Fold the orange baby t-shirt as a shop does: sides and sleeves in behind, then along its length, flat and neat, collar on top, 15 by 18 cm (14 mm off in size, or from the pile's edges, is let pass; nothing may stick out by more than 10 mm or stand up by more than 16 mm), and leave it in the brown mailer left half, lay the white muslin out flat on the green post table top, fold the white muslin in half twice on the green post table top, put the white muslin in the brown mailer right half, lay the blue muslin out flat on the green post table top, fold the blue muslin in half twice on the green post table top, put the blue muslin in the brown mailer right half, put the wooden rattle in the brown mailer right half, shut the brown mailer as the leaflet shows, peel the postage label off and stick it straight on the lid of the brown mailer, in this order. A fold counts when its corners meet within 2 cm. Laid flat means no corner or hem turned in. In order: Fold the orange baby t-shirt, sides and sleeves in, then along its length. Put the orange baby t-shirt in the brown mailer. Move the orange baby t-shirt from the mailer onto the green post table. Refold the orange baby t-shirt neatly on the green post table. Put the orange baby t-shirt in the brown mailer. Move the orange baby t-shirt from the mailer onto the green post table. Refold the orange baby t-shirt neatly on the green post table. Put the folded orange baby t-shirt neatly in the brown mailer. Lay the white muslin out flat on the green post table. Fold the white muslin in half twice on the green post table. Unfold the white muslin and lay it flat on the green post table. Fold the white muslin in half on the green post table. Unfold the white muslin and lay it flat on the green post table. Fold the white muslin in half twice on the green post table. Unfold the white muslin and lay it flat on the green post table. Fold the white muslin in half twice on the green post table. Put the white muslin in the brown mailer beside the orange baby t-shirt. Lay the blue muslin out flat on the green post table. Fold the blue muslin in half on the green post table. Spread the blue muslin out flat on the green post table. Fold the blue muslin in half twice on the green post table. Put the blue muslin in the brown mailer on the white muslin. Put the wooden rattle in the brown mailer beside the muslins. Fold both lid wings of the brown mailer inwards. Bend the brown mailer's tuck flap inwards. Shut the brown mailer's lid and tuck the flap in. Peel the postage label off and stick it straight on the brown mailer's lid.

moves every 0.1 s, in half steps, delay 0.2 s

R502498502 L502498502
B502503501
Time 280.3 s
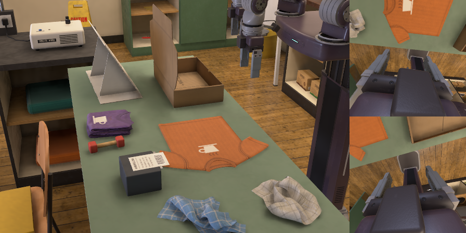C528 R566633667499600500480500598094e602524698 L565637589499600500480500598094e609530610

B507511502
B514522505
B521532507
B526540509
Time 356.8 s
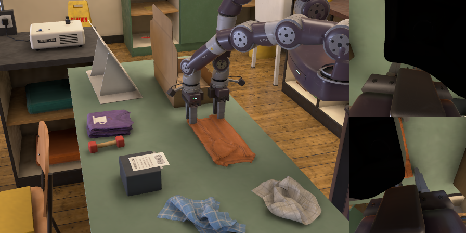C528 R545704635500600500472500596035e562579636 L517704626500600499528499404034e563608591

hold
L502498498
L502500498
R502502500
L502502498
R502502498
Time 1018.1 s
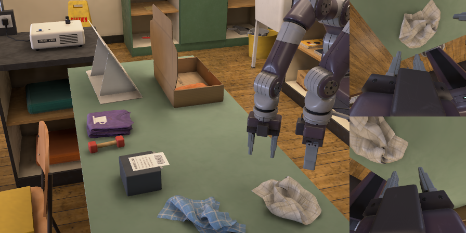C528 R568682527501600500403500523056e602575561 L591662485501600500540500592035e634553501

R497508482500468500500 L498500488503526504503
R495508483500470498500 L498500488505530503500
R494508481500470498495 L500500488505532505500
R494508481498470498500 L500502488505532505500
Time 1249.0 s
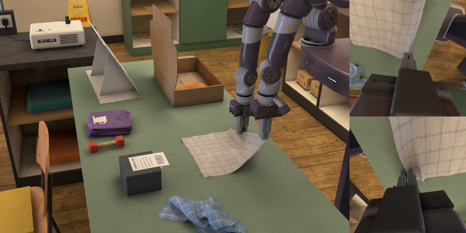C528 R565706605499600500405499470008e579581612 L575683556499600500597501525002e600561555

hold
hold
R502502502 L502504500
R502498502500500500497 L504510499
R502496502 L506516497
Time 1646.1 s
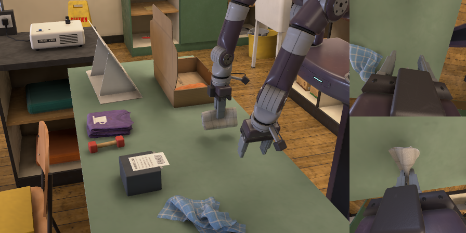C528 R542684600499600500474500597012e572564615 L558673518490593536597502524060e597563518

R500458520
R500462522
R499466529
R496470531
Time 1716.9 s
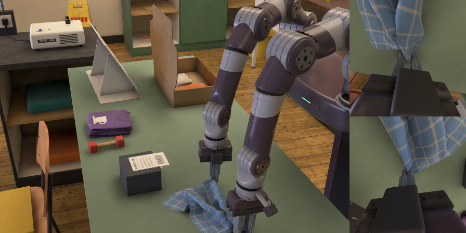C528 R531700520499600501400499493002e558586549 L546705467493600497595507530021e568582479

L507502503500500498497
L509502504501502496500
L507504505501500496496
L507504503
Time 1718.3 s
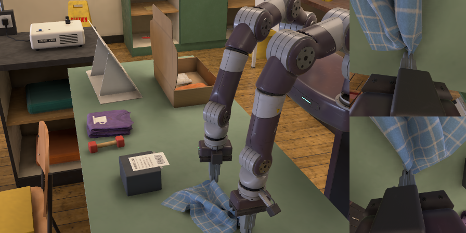C528 R531700520499600501400499493002e558586549 L548706468495600498595505530002e568582479

R502470510500486500500 L501464506499506496500
R503464514500484500500 L499454506501508496500
R501458516500482500500 L498448509502508498500
R499454516500484502500 L496444511502506498500
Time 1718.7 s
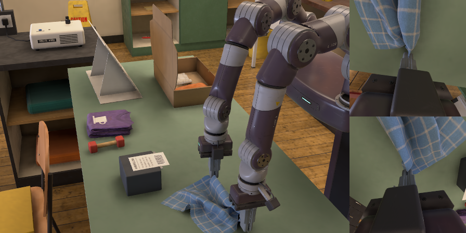C528 R531694522499600500401499483002e559580551 L549699469497600498597503526002e570576481

R495452519500492502500 L492444514
R492450524500498502500 L491446516500502500500
R491448526498500502500 L488446521498500502500
R489448529498500502500 L484446525499500504500
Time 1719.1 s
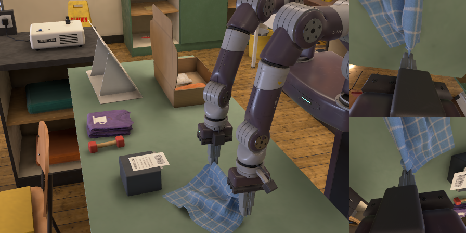C528 R530684526497600500403497476002e560570555 L547687471498600499597503523002e573566485

R487448529500500502500 L483448528
R485448529500500502500 L483448528500500502500
R485450529501500504500 L481450528500500502500
R484450532501500504500 L481450528501500504500
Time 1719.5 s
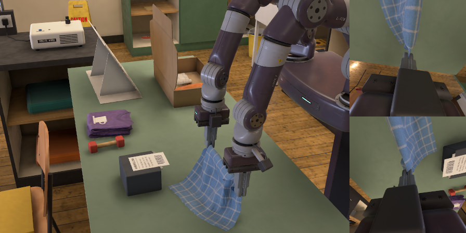C528 R527672532495600499403495476002e562561562 L543675477495600498597505523002e576557491

R484452532501500504500 L481452530499500504500
R484454532499500504500 L479452530499500504500
R484454532499500506500 L477452531499500506500
R482452532499500506500 L477452531499500506500
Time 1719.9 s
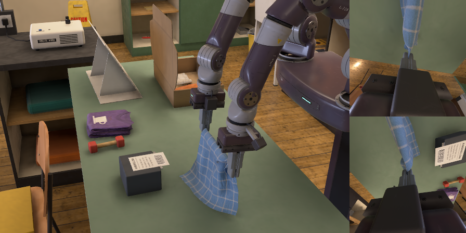C528 R523662538492600498403492476002e564553569 L539664483492600497597509523002e580550497

R480452534499500506500 L475452531499500506500
R478454535499500506500 L475454531499500506500
R476458535499500506500 L474458533500502508500
R476462537499500506500 L472460536500502508500
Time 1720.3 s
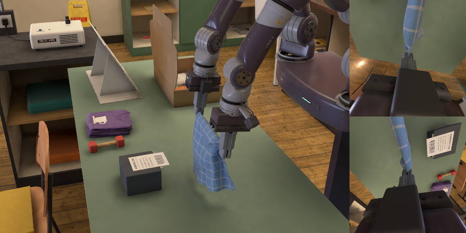C528 R518651545487599497404486476002e567546576 L533654490487599496596514523002e584544502

R474466537500500508500 L472466536499500506500
R473472538500500508500 L470472536500500508500
R473478538500500508500 L470478534498500509500
R472482536498500511500 L471484532498500509500
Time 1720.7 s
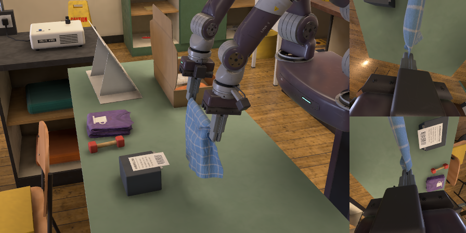C528 R512644554482598496405481476002e569542582 L526647498481598495595519523002e586542507

R477488529500500508500 L479488526500500508500
R484490521501500506500 L485490519500500508500
R492494510 L492494510
R498496502
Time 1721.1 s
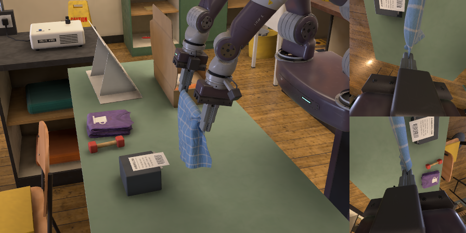C528 R507641560476597495406476476002e569541586 L521644504476597493594525523002e586541510

hold
hold
R502500502
L504498501
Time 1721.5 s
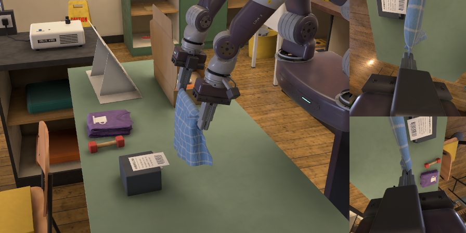C528 R507641560476597495406475476002e569541586 L520644504475597494594526522002e586541510

R502498502
hold
hold
hold
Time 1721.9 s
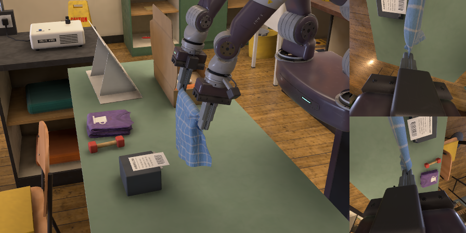C528 R507641560476597495406475476002e569541586 L521644504475597494594526522002e586541510

hold
hold
hold
hold
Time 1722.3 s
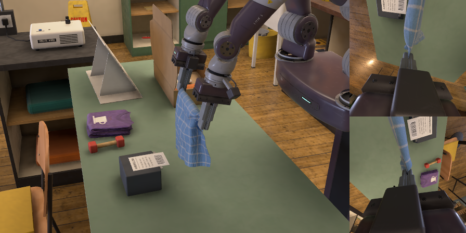C528 R507641560476597495406475476002e569541586 L521644504475597494594526522002e586541510

hold
hold
hold
hold
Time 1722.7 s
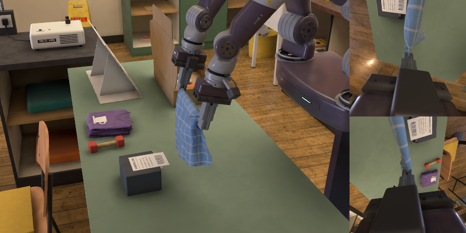C528 R507641560476597495406475476002e569541586 L521644504475597494594526522002e586541510

hold
hold
hold
hold
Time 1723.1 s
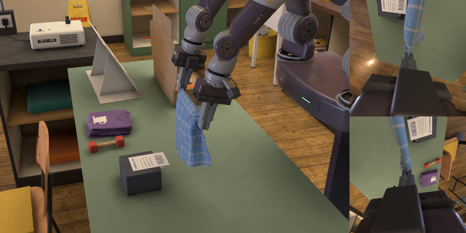C528 R507641560476597495406475476002e569541586 L521644504475597494594526522002e586541510

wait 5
R500498500 L500498498
R496498499 L496498499 B498500500
R494498499 L493500497 B496500500
R494498499 L493498497 B494500500
R491498498 L491496498 B493500500
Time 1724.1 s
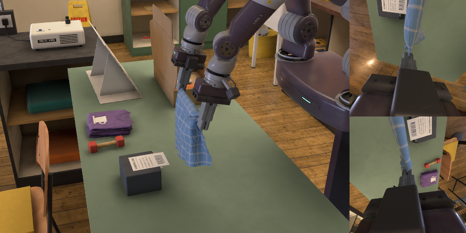C528 R506641560476597495406475476002e569541586 L520644504475597494594525522002e586542510

R487498496 L487498496 B491500500
R481498495 L482498493 B490500500
R479498496 L478498494 B489499500
R477498494498500502500 L477498494 B488499500
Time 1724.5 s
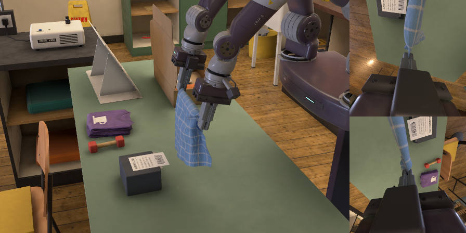C528 R506641560476597495406475476002e570543586 L521644504475597494594525522002e587543511

R477500494 L477498494 B486500500
R477498494 L476498492 B485500500
R476496492 L476498492 B485499500
R472498493 L474498493 B485499500
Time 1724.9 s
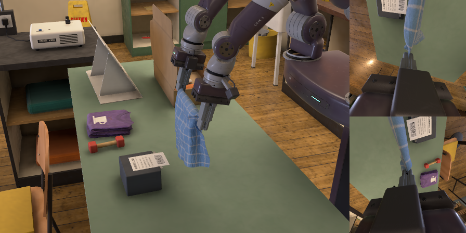C528 R506642560475597495406475476002e572545586 L520644504476597494594525522002e589546512

R470500493 L470500491 B484500500
R470498491 L470498491 B484500500
R474498491 L472498491 B484500500
R474498493 L474498491 B484500500
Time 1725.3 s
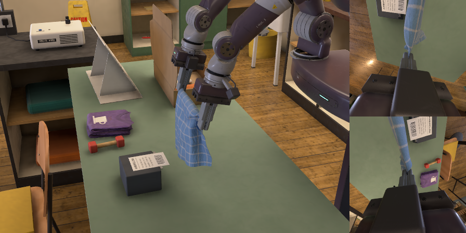C528 R506641560475597495406475476002e574549587 L520644504476597494594525522002e591549513

R472498493 L472498491 B485499500
R472498493 L474498493 B485499500
R473498495 L475498495 B486500500
R477498496 L477498494 B487500500
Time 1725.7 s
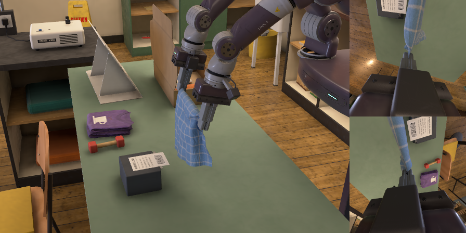C528 R507641560475597495406475476002e577553587 L521644504476597494594525523002e594553513

R480498494 L478498492 B487500500
R480498494 L482498493 B488500500
R485498497 L485498497 B490499499
R487498496 L485498497 B492499500
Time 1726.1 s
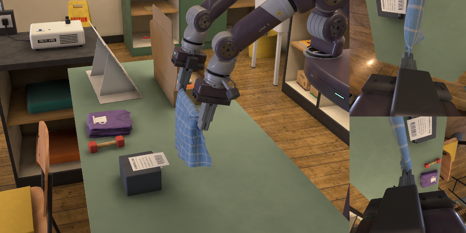C528 R507641560475597495406475476002e579556588 L521644504475597494594525522002e596556514

R487498498 L487500498 B493500500
R491500498 L491498498 B495500500
R495498497 L497498496 B496500500
R498498498
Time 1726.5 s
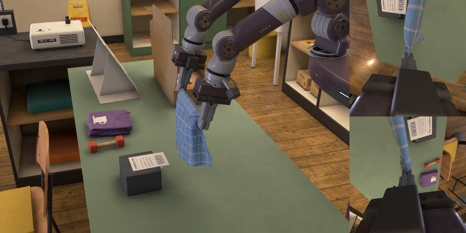C528 R507641561475597495406475476002e580558588 L521644505475597493594525522002e597559515

L502498500
hold
hold
hold
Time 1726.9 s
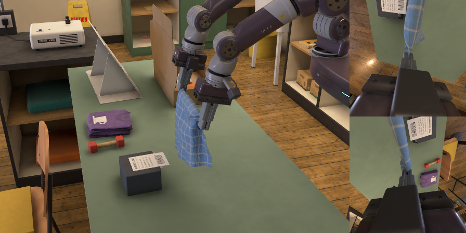C528 R507641560475597495406474476002e580559588 L521644504475597493594526522002e598559515

hold
hold
hold
hold
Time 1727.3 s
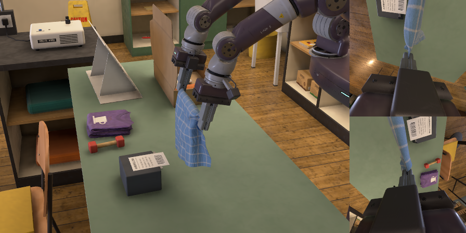C528 R507641560475597495406474476002e580559588 L521644504475597493594526522002e598559515

hold
hold
hold
hold
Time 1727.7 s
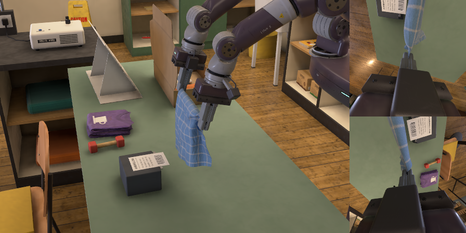C528 R507641560475597495406474476002e580559588 L521644504475597493594526522002e598559515

R502510502 L500512500
R500522502 L500526498
R498532502 L497540496
R500540502 L497548494
R505548503 L499554496500500500500
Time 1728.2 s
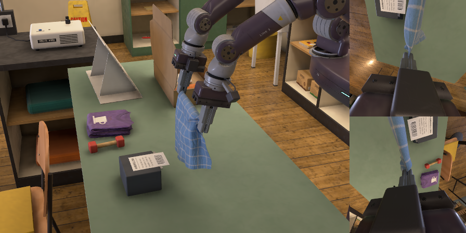C528 R506645560475597495406474476002e579561588 L520648504475597494594525522002e595562514

R509548506502500500500 L508556499
R527548511502500498500 L527554503500500498500
R545548514501500496500 L544550508501500496500
R554540514501500496500 L555542512501500496500
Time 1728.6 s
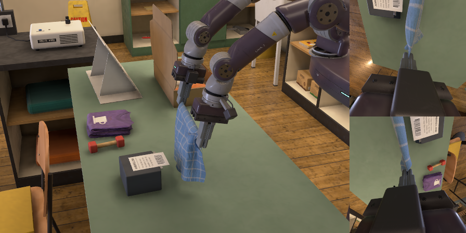C528 R507656561476597495406476476002e577565587 L521661504476597494594524522002e593568514

R558532516501500494500 L559532513501500494500
R562528517502500491500 L564526514502500491500
R565526518502500491500 L566524514502500491500
R565524518502500491500 L566522514502500491500
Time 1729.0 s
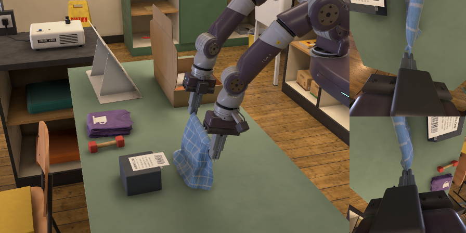C528 R519665564480598496405480476002e580563587 L532670506480598495595520523002e595566515

R563524519502500491500 L566522514502500491500
R563528519502500491500 L564524514502500491500
R563530519502500491500 L562524515500500490500
R558526517502500491500 L558522514500500492500
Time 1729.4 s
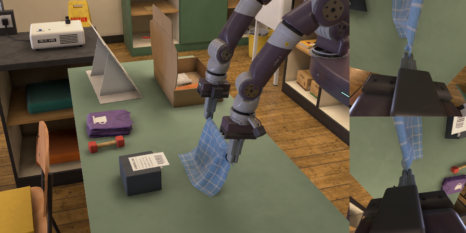C528 R532671567486599497404486476002e583562587 L546675509486599497596514523002e597564516

R552522515503502493500 L553520510503500493500
R541518513503502493500 L544514508501500494500
R530514509 L532510506501500494500
R518508507 L519506503
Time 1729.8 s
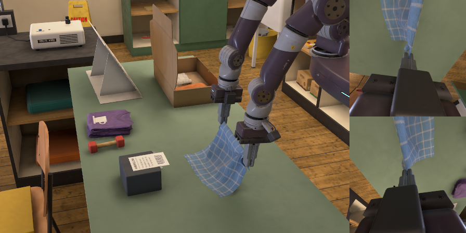C528 R544677570491600499403491476002e584562587 L557680512492600498597509523002e599564517

R507500505
hold
hold
R511504504501500496500 L509502502500500498500
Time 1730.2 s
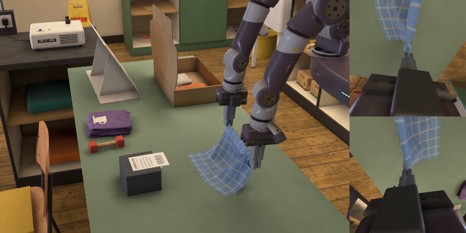C528 R547679571493600499403493476002e584562587 L560682513494600498597507523002e599564517

R520510506503500493500 L513506504501500496500
R526514507502500491500 L517512505502500491500
R534518508502500489500 L522514506502500489500
R538522509504500489500 L526516507502500489500
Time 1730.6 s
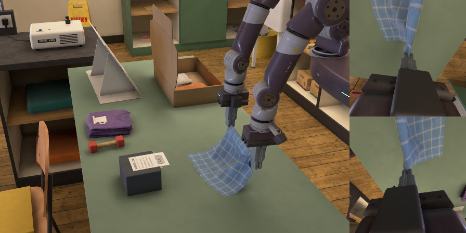C528 R550681572497600500403497476002e584563586 L562684514497600499597503523002e598566517

R543526510504500487500 L528520507504500487500
R545526510503500485500 L528520509503500485500
R543526510503500485500 L528520509503500485500
R543526512503500485500 L530520509503500485500
